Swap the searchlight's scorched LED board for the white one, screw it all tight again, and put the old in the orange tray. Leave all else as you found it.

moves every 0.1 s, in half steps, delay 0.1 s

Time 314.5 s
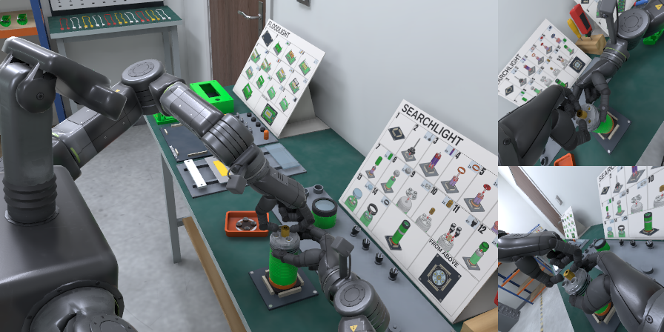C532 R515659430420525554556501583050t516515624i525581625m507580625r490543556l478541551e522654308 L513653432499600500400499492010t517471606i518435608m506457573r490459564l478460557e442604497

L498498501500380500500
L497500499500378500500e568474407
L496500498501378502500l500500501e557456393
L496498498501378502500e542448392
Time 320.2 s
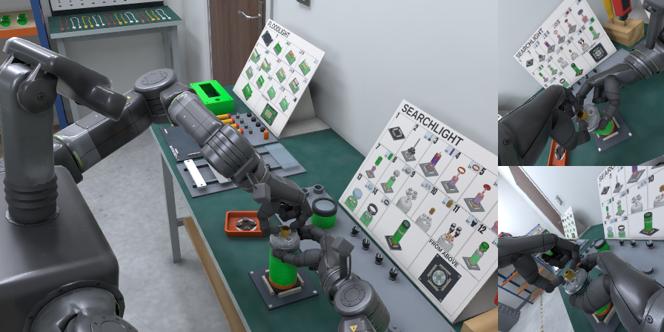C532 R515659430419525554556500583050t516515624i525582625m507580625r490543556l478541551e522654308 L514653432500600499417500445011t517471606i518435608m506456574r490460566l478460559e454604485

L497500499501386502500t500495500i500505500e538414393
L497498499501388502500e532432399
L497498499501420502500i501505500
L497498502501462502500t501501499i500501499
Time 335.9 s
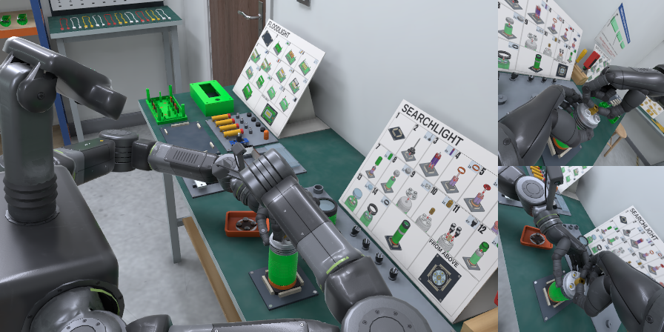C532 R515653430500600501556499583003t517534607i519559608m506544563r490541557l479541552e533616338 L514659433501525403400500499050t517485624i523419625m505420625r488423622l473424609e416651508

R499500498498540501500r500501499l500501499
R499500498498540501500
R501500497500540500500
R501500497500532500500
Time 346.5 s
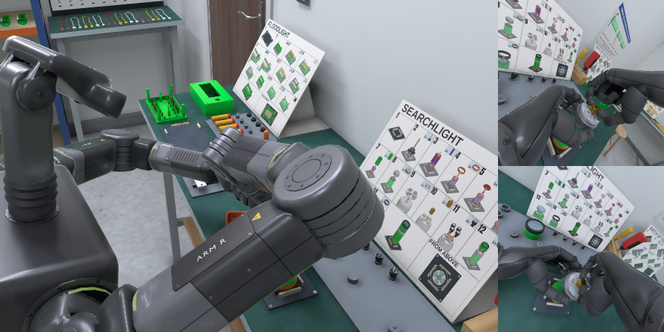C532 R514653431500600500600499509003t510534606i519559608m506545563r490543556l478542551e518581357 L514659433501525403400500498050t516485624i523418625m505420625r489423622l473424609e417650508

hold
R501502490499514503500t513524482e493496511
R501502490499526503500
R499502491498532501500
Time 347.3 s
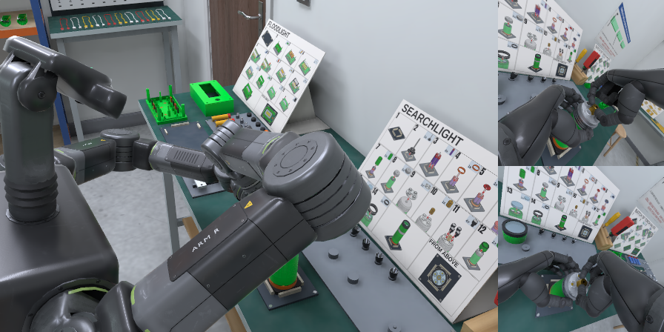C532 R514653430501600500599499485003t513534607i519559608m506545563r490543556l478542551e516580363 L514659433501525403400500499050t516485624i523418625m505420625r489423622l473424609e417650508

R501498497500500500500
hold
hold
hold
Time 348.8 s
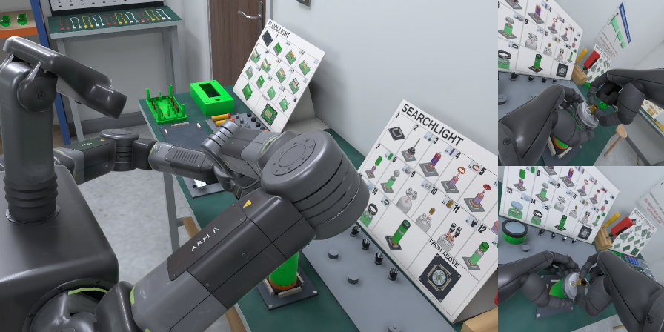C532 R515653431501600500599499486004t514533607i519559608m506545563r490543556l478542551e515580364 L514659433501525403400500498054t517486624i523416626m505419626r489422622l473424609e417650508

R498498497t500497500i500504500 Lt499502500i500498500m500498500r500497500l500496500
R497492495501500502500t501494500i499507500m500499504r500499502l500499501 Lt499509500i500493500m500492500r500492500l500489500
R497486490499500503500t503494499m500500506r500498506l500498505 Lt499509500i499490500m499491500r499490500l501492501
R499476491499494503500t503497499m500500506r500499505l500498504 Lt499506500i499494500m499494500r499494500
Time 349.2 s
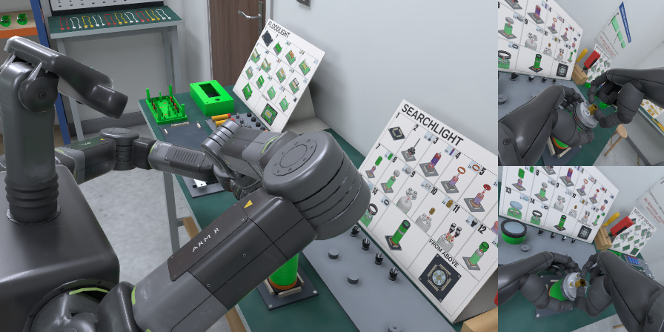C532 R515652430501600500599499485012t514527607i518565608m506544565r490542557l478541551e515579363 L514659433502526403400499498065t516492624i523411626m505413626r489416622l472415609e416650509

R499472494501484502500t502501499i499501499m500500506r500498504l501499506 L500498500t499501500i499500500m499500500l500497500
R499468498500464500500m500499505r500499505 L498494513t500499500i499504500m500503500r499501500
R499470498500448500500m500499504l501500504 L498490527i499505500m500503500
R499472498500446500500t501501500r500501503l500500502 L498486543t500499500
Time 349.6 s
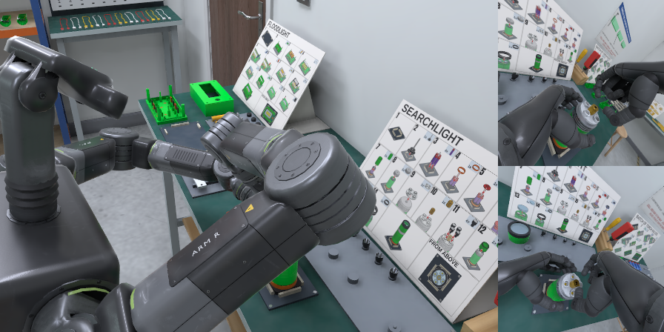C532 R514647430500600500600500497014t517527606i517567608m506544572r490540562l479539557e516578359 L514658434502526403400499498070t515495624i522409626m504411626r488411622l473411609e416650509

R500476496500454500500r500500502 L497484553502500499500
R499480498500466500500r500500501 L486478574513502499500i500501500
R499486498500476500500 L473472587524502497500e464456522
L461466589533504496500e458442523
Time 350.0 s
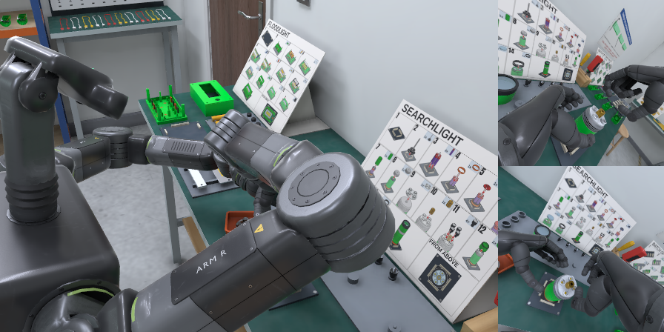C532 R514642429500600499595500531013t517527606i517567607m506543574r490540566l478539559e519579348 L512655447501531405400500499067t515494624i521412626m504412626r487412622l472410609e410645512

R499496498 L455470584537504499500
L452470576538504498500
L454474570540504497500
L457474564540506497500
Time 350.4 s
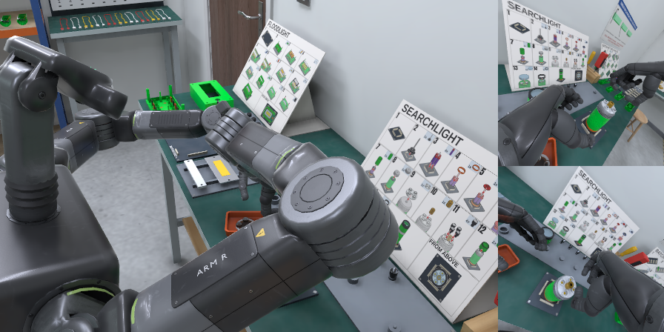C532 R514642430500600499594500534013t517527606i517567607m506543574r490540566l478539559e519579348 L504650463500551414400502501067t515494624i521412626m504412626r487412622l472410609e403637514

L461474559541506498500
R500498496 L462476556541506498500
L462476556540506497500e476464503
L461478554540506497500e471466502
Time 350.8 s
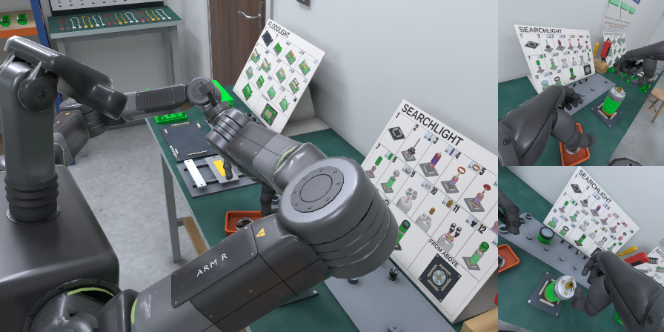C532 R514642430500600499594500534013t517527606i517567607m506543574r490540566l478539559e519579348 L494646478498575434400503506067t515494624i521412626m504412626r487412622l472410609e395628516

L462476556540504497500
L460476557541504498500
L460478557538504498500
L458476558540504497500
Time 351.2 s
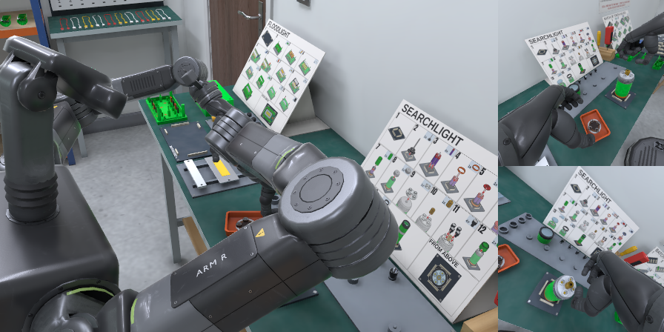C532 R514642429500600499594500534013t517527606i517567607m506543574r490540566l478539559e519579348 L486643491498590457400502509067t515494624i521412626m504412626r487412622l472410609e388623516

L456476562540506497500
L453474566539506499500
L453476569537504499500
L457478561529504498500
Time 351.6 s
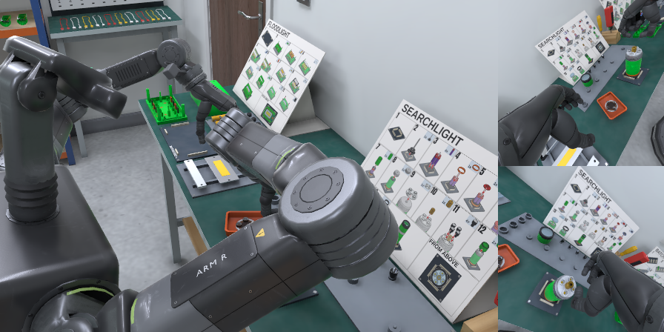C532 R514642429500600499594500534013t517527606i517567607m506543574r490540566l478539559e519579348 L478639504499598480401502513067t515494624i521412626m504412626r487412622l472410609e384621515

L464484552523502500500
L473486540516502500500
L480488529512502500500
L488492514
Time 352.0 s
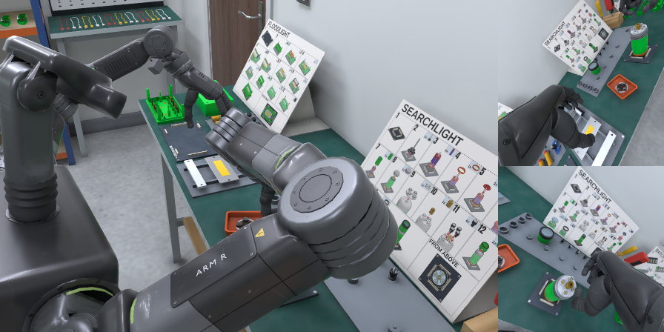C532 R514642430500600499594500534013t517527606i517567607m506543574r490540566l478539559e519579348 L470636517500600498401500515067t515494624i521412626m504412626r487412622l472410609e378621514

L495496503503500501500
hold
hold
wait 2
L501496495
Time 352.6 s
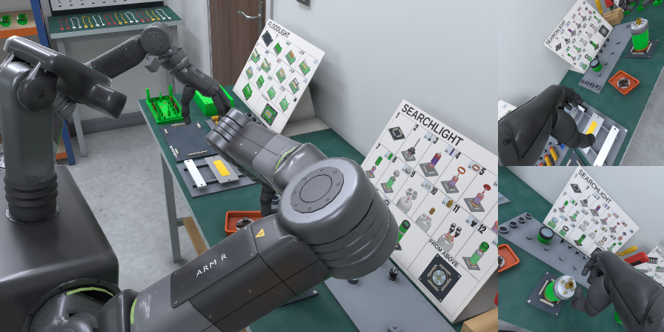C532 R514642429500600499594500534013t517527606i517567607m506543574r490540566l478539559e519579348 L469635518499600500401499515067t515494624i521412626m504412626r487412622l472410609e378621514

hold
L501496495
hold
L500498496
hold
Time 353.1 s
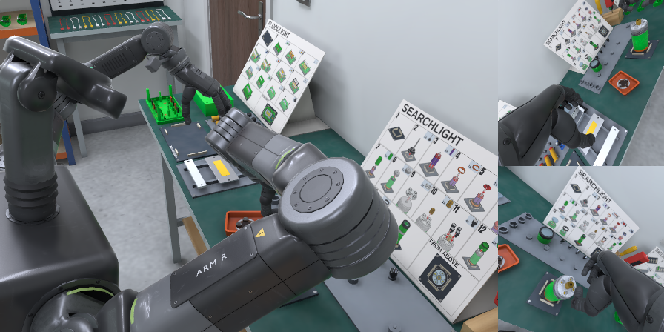C532 R514642429500600499594500534013t517527606i517567607m506543574r490540566l478539559e519579348 L470635517499600500401499515067t515494624i521412626m504412626r487412622l472410609e378620514

hold
Rt500498503i499502505
Rt501490512i498512514
Rt500476517i497527517
Rt499466513i499530511
Rt498471505i501524502
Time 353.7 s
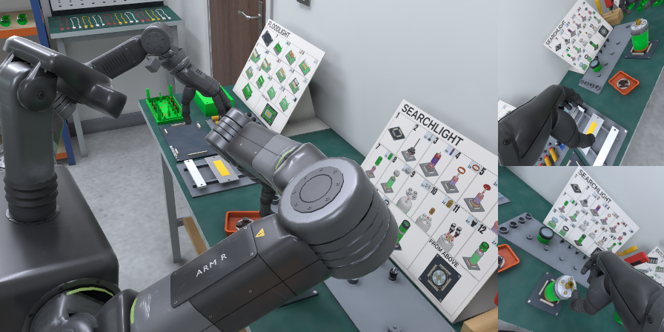C532 R514642429500600499594500534038t518512621i514587624m506543574r490540566l478539559e519579348 L470635517499600500401499515067t515494624i521412626m504412626r487412622l472410609e378620514

Rt498484500i501512498
Rt498493499
hold
Ri500501500
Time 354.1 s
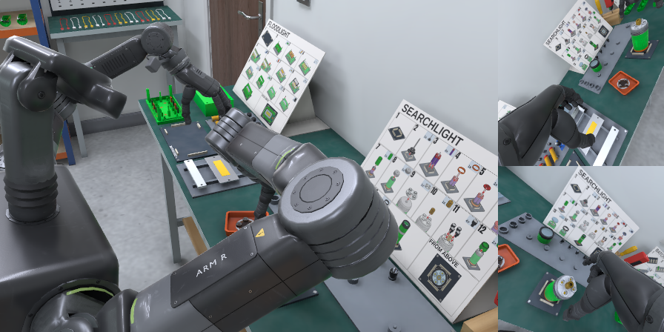C532 R514642429500600499594500534070t516489623i515605624m506543574r490540566l478539559e519579348 L470635517499600500401499515067t515494624i521412626m504412626r487412622l472410609e378620514

hold
hold
hold
hold
R503492501t500504501i500491502
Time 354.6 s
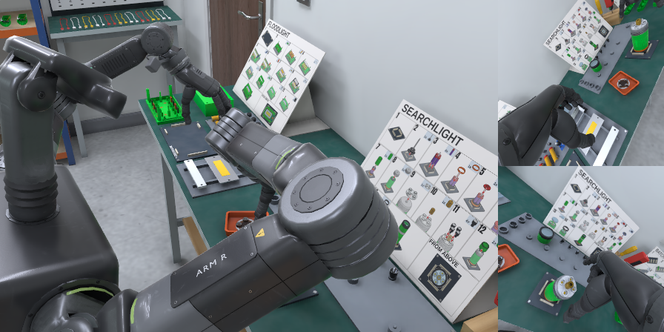C532 R514642429500600499594500534072t515488623i515606624m506543574r490540566l478539559e519579348 L470635517499600500401499515067t515494624i521412626m504412626r487412622l472410609e378620514

R508488505t500509502i500485502
R517492513t500511501i500484501
R528502523500502500500t500513500i500488500
R546516537500510500500t500511500i500489500e501512537
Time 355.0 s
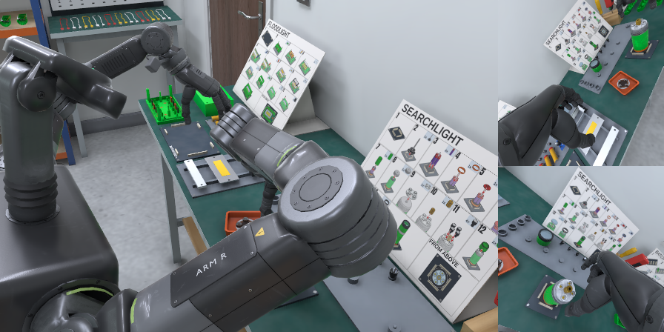C532 R518641432500600499594500534051t515500625i515588625m506543574r490540566l478539559e519580349 L470635517499600500401499515067t515494624i521412626m504412626r487412622l472410609e378620514

R562524551500520500500t500511500i500488500 Le497492499
R572530561502530499500t500512500i500488500
R578532567502538499500t500511500i500488500 L499496498
R582536569502542499500t500510500i500488500
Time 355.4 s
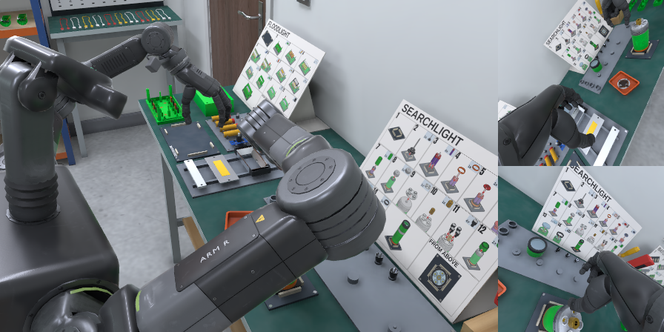C532 R529646443499600499598501519032t515512625i515576626m506543574r490540566l478539559e519582358 L470635518499600500401500515067t515494624i521412626m504412626r487412622l472410609e378619514

R582536569502542499500t500509500i500495500
R582536569501538497500t500509500i500495500
R580536571502534496500t500503500
R576546566502520496500t501510498i502485497m500500499r500500499e474598596
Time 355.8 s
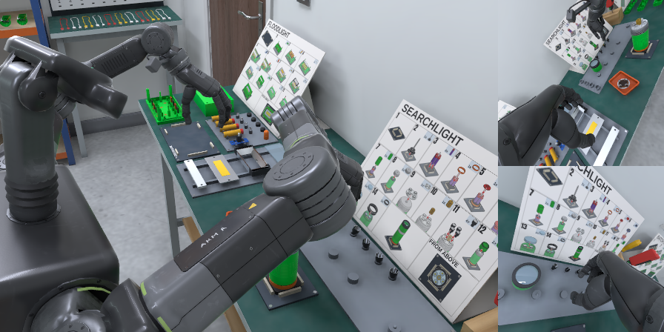C532 R546653458499600499600501492017t515523625i515567626m506543574r490540566l478539559e516593378 L470635518499600500401499515067t515494624i521412626m504412626r487412622l472410609e378619514

R565558557t500502500i500499500m500500501r500501500e476610580
R546572533502502499500t500505499i500497499e485602552
R522568513502502499500t500501501i499507501r500500501e491578527
R505556501t500501500e499556510
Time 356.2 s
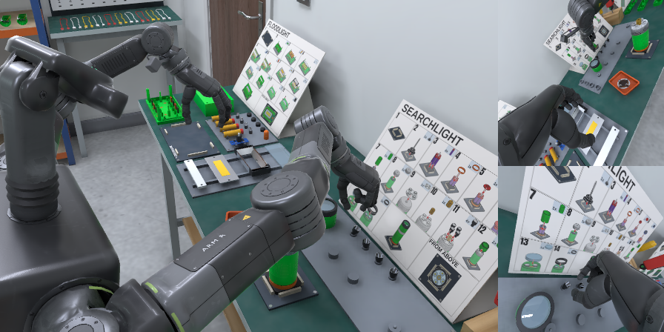C532 R558668468499600500599501485009t515528624i516562625m506543575r490541566l478539559e511615394 L470635518499600500401499515067t515494624i521412626m504412626r487412622l472410609e378619514

R499538498e500536504
R499522498e499522503
R500510496e499514503
Re499510503
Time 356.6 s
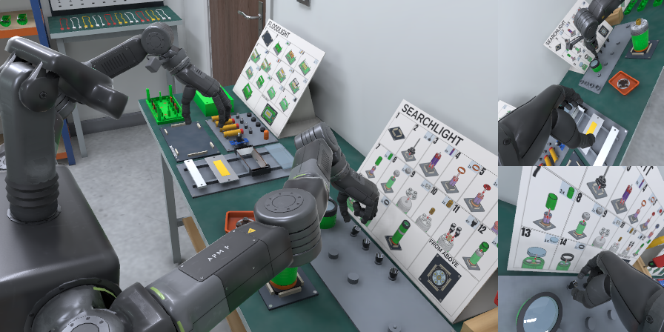C532 R558674468500600500599500485011t515528624i516565625m506543575r490540566l478539559e512621394 L470635517499600500401500515067t515494624i521412626m504412626r487412622l472410609e378619514

R498498497
hold
hold
hold
hold
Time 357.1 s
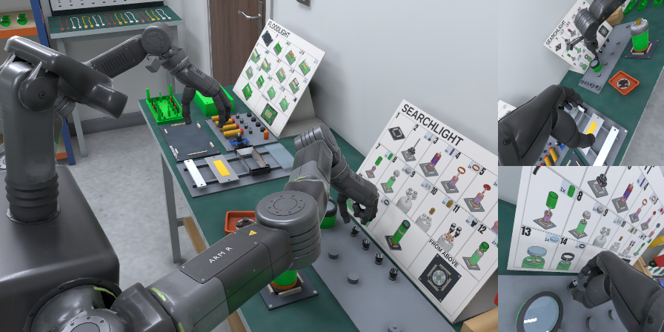C532 R558674468500600500599500485011t515528624i516565625m506543575r490540566l478539559e512621394 L470635517499600500401499515067t515494624i521412626m504412626r487412622l472410609e378620514

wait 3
R503504493t500499500
R506512491
R506520491e500522500
R501522495e499526503
R498518497
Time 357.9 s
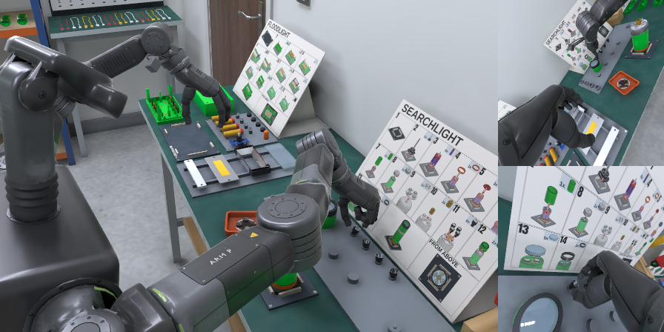C532 R559676467500600500599500485012t515527624i516565625m506543575r490540566l478539559e512623394 L470635517499600500401499515067t515494624i521412626m504412626r487412622l472410609e378619514

R496512498
R496504498
R495500499t500502500i499500500
R493498500t500504499i500497499m500500499r500500499
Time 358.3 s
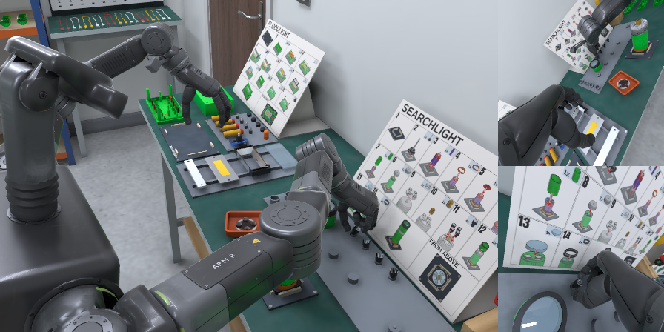C532 R558679467500600500599500485012t515527624i516565625m506543575r490540566l478539559e512625394 L470635517499600500401499515067t515494624i521412626m504412626r487412622l472410609e378620514

R490498499t500501500i500499500r500500499
Rt499503500i500496500r500501500
R500498496t500502501r500500501
Rt500503500i500496500
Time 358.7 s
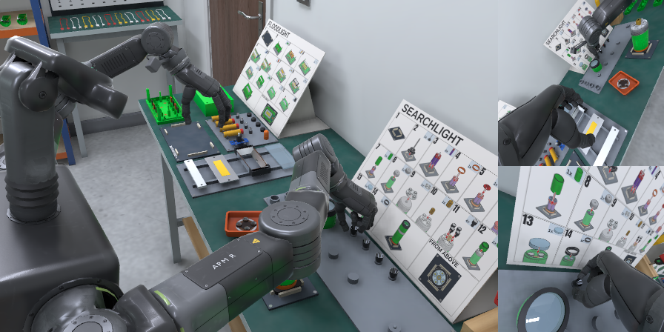C532 R557680468500600500599500485008t515530624i515563625m507543574r490540566l478539559e513625394 L470635517499600500401499515067t515494624i521412626m504412626r487412622l472410609e378620514

Rt500504500i500496500
Rt500501500i500499500
Rt501505499i501496499m500500499r500500498l501500499
Ri501495498m500500497r500500497l501500497
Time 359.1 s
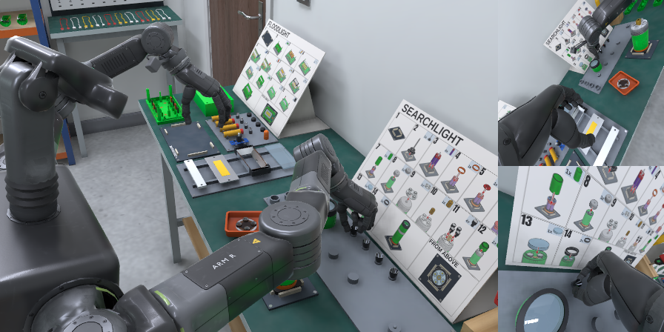C532 R558680468500600500599500485005t515532624i515561626m507543574r490540567l478539559e512625394 L470635517499600500401499515067t515494624i521412626m504412626r487412622l472410609e378620514

Rt501506498i501494498
Rm500500497r500500497
Rt500506499m500500497r500500497l500500498
Rt500506499m500500497l500500498
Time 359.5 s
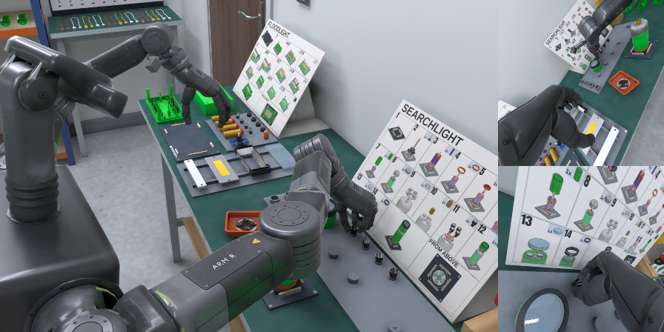C532 R558680468500600500599500485004t515532624i516560625m507543571r490540563l479539556e512625394 L470635517499600500401499515067t515494624i521412626m504412626r487412622l472410609e378620514

Ri501494499m500500497r500500497
Rm500500497r500501498l500501498
hold
hold
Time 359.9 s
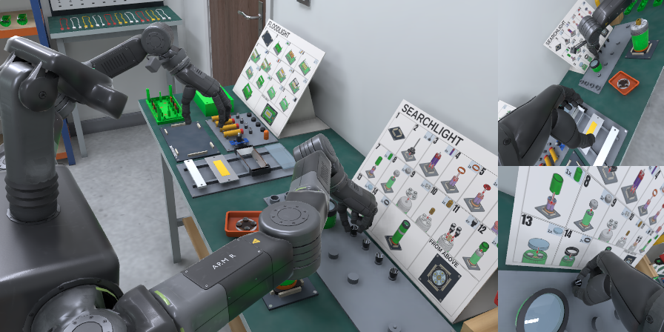C532 R557680468500600500599500485004t515533624i516560626m507544567r490540560l479540554e512625394 L470635517499600500401499515067t515494624i521412626m504412626r487412622l472410609e378620514

R498490497m500501499r500501499
R498480497
R499468498
R498458497
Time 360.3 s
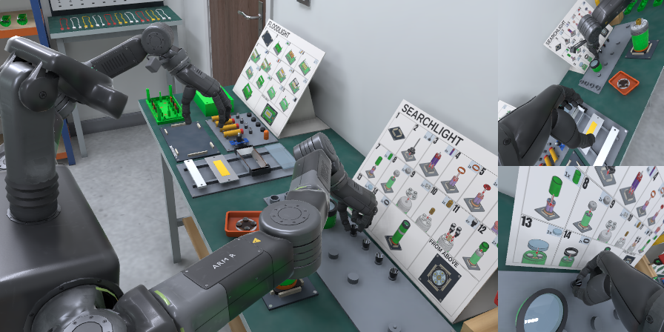C532 R557677468500600500599500485004t515533624i516560626m507545566r490541559l479541553e513624394 L470635517499600500401499515067t515494624i521412626m504412626r487412622l472410609e378620514

R497440495
R491424489
R474414473
R454416455500502500500
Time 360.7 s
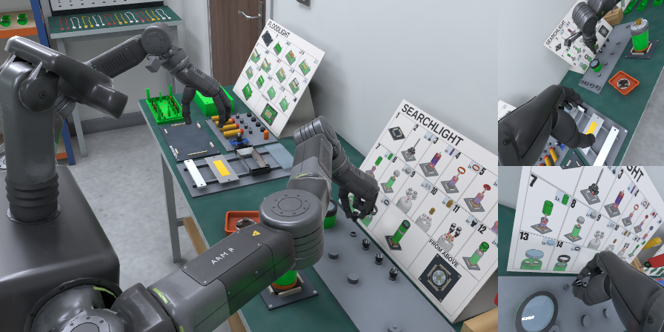C532 R557667467500600500599500485004t515533624i516560626m507545565r490541559l479541553e513619393 L470635518499600500401499515067t515494624i521412626m504412626r487412622l472410609e378620514

R438426440500512500500
R426436433500524500500
R424444429498538501500e503440470
R423446427498548501500e489422481
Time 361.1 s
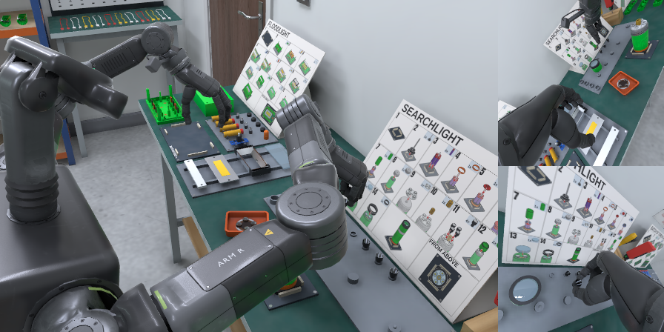C532 R546652457501600501597500477004t515533624i516560626m507545565r490541559l479541553e519609383 L470635517499600500401499515067t515494624i521412626m504412626r487412622l472410609e378620514

R423444427498554501500e477414486 Le503502501
R421446428498554501500e472416484
R423448427499552503500e469418484
R426458428499544503500e468420478
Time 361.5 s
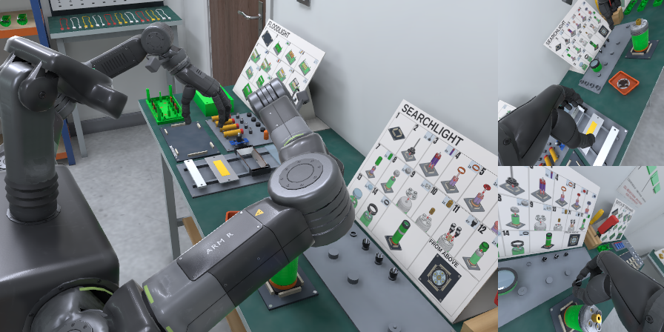C532 R529641441501600501582499442004t515533624i516560626m507545565r490541559l479541553e515589377 L470635518499600500401499515067t515494624i521412626m504412626r487412622l472410609e378620514

R443492445499530503500e471440483
R461524463498516501500e476458491
R481542481t502506498r499501499e486484504
R493532492e490492506
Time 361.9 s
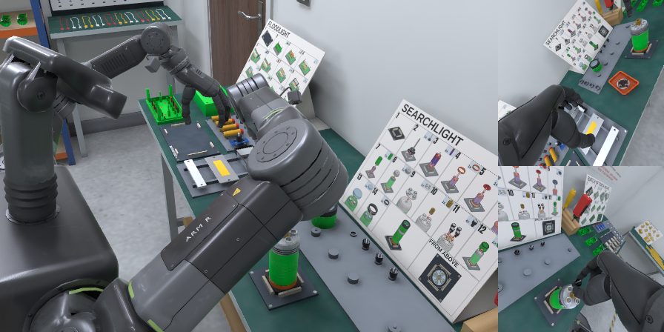C532 R518641432501600500570499429004t515533624i516560626m507545565r490541559l479541553e510579374 L470635517499600500401499515067t515494624i521412626m504412626r487412622l472410609e378620514

R498522497e491496508
R499510498e490492506
hold
R500498496
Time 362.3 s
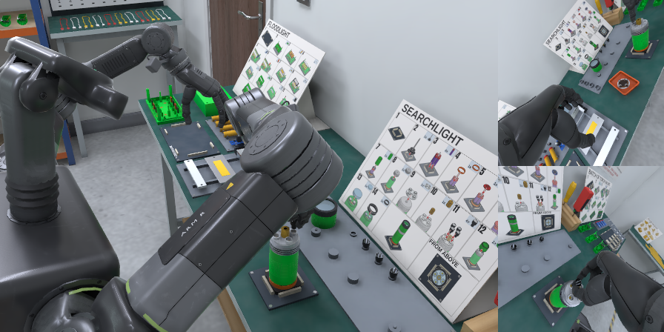C532 R518645432500600500570500429004t516533624i516560626m507545565r490542558l478541553e509578374 L470635517499600500401499515067t515494624i521412626m504412626r487412622l472410609e378620514

hold
hold
hold
R501500497t500507498i501492497m500500499
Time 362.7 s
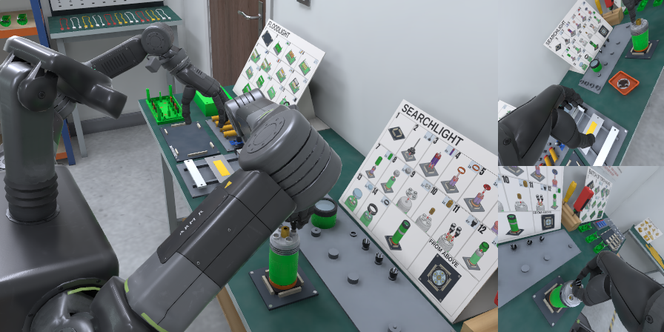C532 R518645432500600500570500429004t516533624i516560626m507545565r490542558l478541553e509578374 L470635517499600500401499515067t515494624i521412626m504412626r487412622l472410609e378620514

R501504497r500500499l500501499
R500508496
R498510497m500500499
R499510498
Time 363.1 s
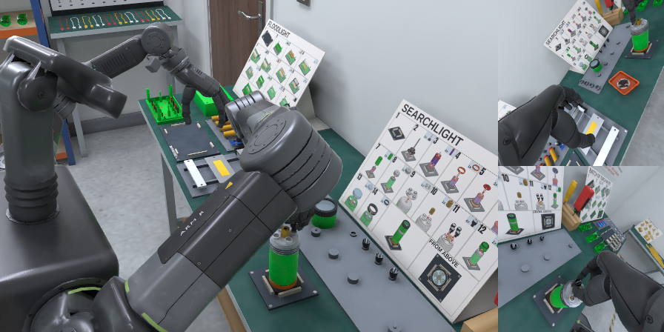C532 R518647431500600500570500429004t516533624i516559625m507545565r490542557l478542552e509579374 L470635517499600500401499515067t515494624i521412626m504412626r487412622l472410609e378620514

R499510498
R499506498
hold
hold
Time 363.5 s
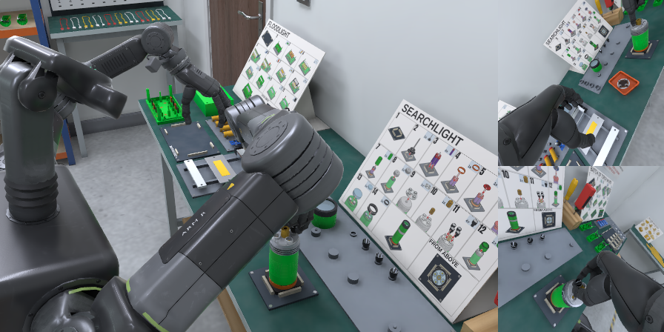C532 R518648432500600500570500429004t516533624i516559625m507545564r490542557l478542552e510580375 L470635517499600500401499515067t515494624i521412626m504412626r487412622l472410609e378620514

Rt500506499i501495499
Rt500502500i500498500
Rt500499500i500501500
R500500496
Rt500498499i500502499
Rt500497500i499502500
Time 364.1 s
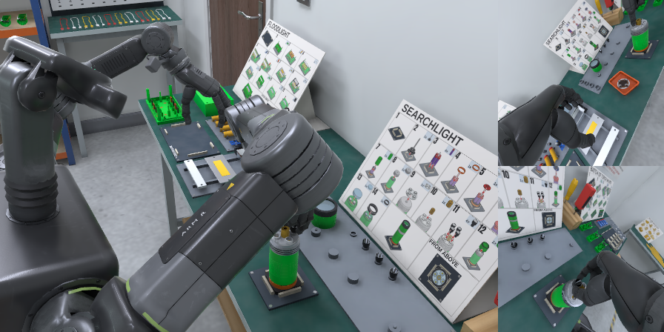C532 R518649431500600500570500429007t516531624i516561625m507545564r490542557l478542552e510580375 L470635517499600500401499515067t515494624i521412626m504412626r487412622l472410609e378620514

hold
Rt500499500i500503500m500500502r500500502l500500502
Ri500502500m500498504r500500503l500498504
Ri500502500m500498505r500499504l500499503
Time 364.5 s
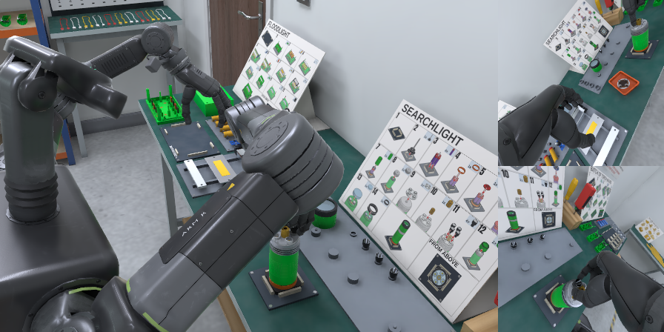C532 R518649431500600500570500429010t515529624i515564625m507545565r490542558l478541553e510580375 L470635517499600500401499515067t515494624i521412626m504412626r487412622l472410609e378620514

Rt500499500m500498505l501498504
Rr500500502
Rr500500502l501499503
Rm499500502r500500502
